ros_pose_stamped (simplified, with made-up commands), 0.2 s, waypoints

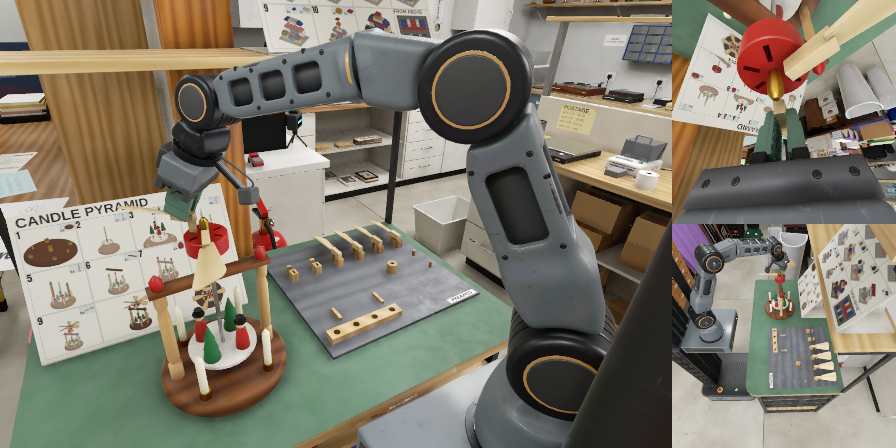R 505 344 352, 30 32 -90, -77 63 -4, 11. Base. Camera -103 389 622, 78 -42 -47, -47 -88 2
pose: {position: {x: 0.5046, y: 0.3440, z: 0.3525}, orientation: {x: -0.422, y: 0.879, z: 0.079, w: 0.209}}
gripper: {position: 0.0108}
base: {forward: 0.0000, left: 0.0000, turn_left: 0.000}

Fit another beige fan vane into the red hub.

pose: {position: {x: 0.5045, y: 0.3441, z: 0.3474}, orientation: {x: -0.422, y: 0.879, z: 0.079, w: 0.209}}
gripper: {position: 0.0000}
